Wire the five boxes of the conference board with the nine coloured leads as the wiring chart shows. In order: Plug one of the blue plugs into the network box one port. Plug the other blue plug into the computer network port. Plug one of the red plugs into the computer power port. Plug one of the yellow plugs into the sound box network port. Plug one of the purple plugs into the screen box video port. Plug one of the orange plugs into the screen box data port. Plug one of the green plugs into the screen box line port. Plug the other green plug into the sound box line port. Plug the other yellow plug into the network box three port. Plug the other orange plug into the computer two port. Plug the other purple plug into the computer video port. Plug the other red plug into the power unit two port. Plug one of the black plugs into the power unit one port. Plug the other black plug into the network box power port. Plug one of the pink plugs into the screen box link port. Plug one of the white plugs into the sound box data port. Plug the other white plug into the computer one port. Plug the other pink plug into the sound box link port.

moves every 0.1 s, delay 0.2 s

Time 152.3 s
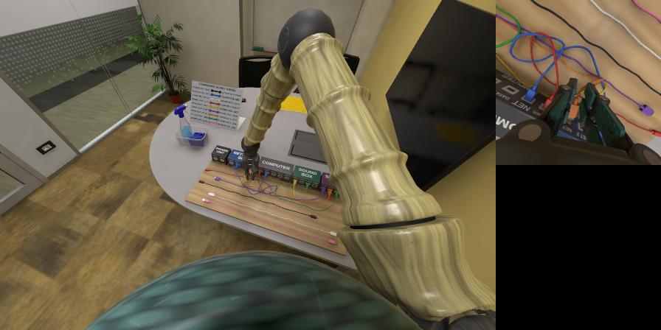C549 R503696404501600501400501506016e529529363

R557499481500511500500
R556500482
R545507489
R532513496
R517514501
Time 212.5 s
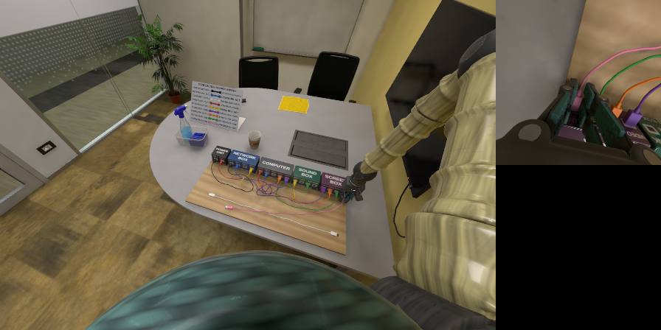C549 R623705374503600506406500535014e620530345

R499497501498500500500e515502490
R500496501494500502500e536507476
R501495501493500504500
R501495502494500504500
R500496502496500502500e513505491
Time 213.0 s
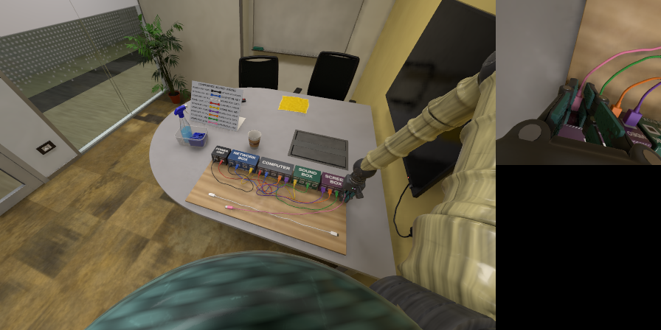C549 R623704374500600499406501535014e629532339

R499496502498500500500
hold
hold
hold
hold
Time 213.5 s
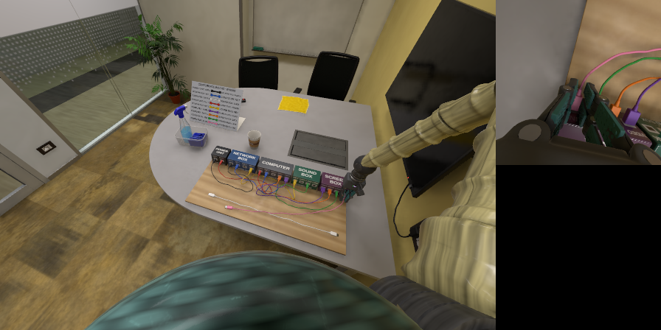C549 R623704374498600493406500535014e636535334

R501496502
R501496504
R501496505
R502497506
hold
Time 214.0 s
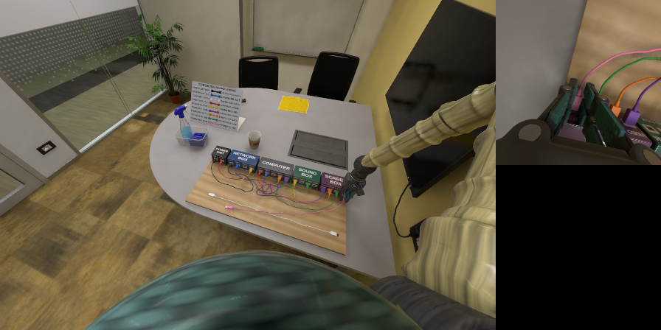C549 R623704374497600493406500535014e637536334

R502497507
hold
hold
R500497502
R499497499
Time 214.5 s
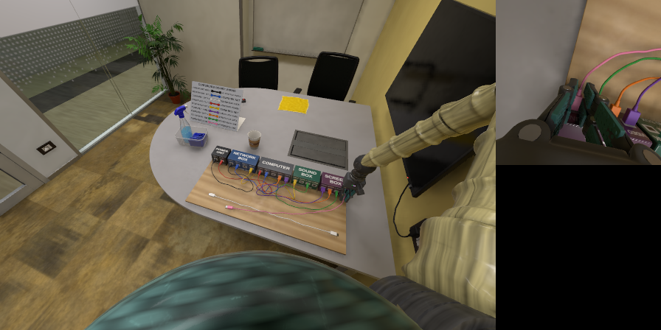C549 R623704375497600492406500535014e637536334

R497497495
R496497492
R494498488
R493498486
R495498490
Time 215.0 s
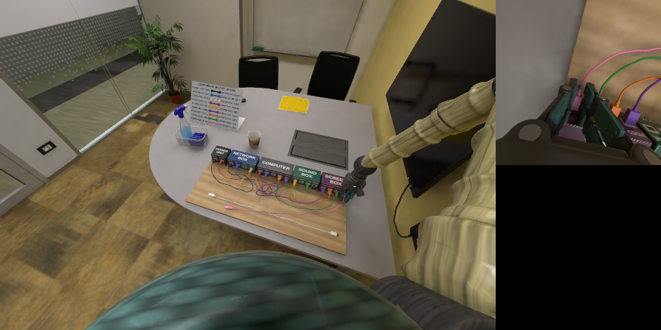C549 R622704373498600495406500535014e634534334

hold
hold
hold
hold
hold
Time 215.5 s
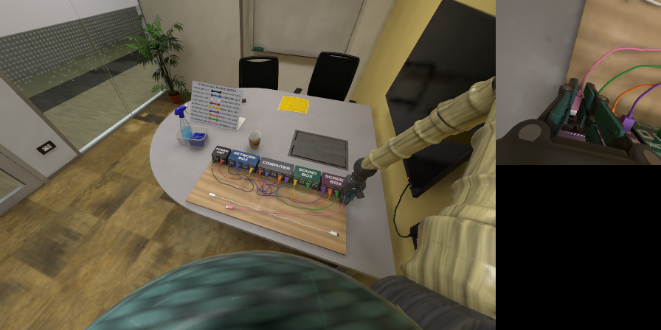C549 R622704371498600494406500535014e635533335

hold
R498499500504500498500
R500500500508499496500
R500499501506499496500
hold
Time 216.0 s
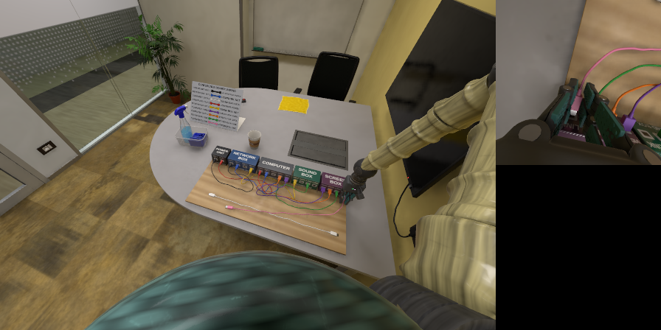C549 R621704371499600496406500535014e632532337

R500499501
R502500501
R501500502
R500499503501500500500
Re504501497
